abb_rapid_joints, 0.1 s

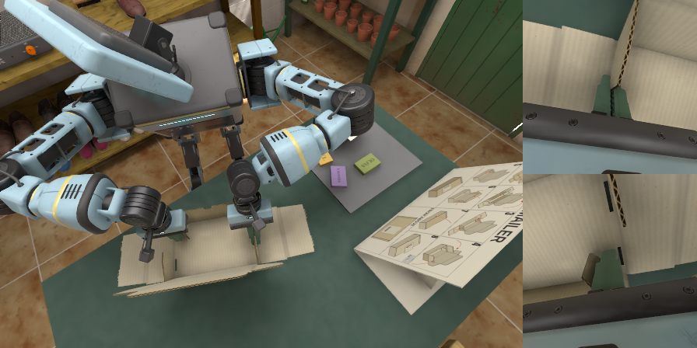R joints 143 28 -101 106 -76 81 -102, 487 -90 29, 3 3 -100, -5 -100 -3, 0. L joints 143 35 -105 116 -105 74 -98, 541 121 18, 45 -2 -89, -5 -100 0, 2. Torso joints 295. Base. Camera 748 141 734, -49 5 -87, 21 98 -7
T_ROB_R: MoveAbsJ [143.0,28.1,-101.5,105.7,-76.0,81.4,-101.8], vmax, fine, tool0;
T_ROB_R: g_MoveTo 0.0;
T_ROB_L: MoveAbsJ [142.5,34.7,-105.3,116.0,-104.8,74.0,-98.3], vmax, fine, tool0;
T_ROB_L: g_MoveTo 2.2;
Set_torso [295.0];
Set_base [0.0,0.0,0.0];

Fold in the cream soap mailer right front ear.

T_ROB_R: MoveAbsJ [144.0,23.6,-102.0,105.1,-73.5,81.7,-98.5], vmax, fine, tool0;
T_ROB_L: MoveAbsJ [141.1,34.4,-106.5,115.9,-106.8,72.9,-97.5], vmax, fine, tool0;
T_ROB_L: g_MoveTo 0.0;
Set_torso [294.2];
Set_base [0.0,0.1,0.0];
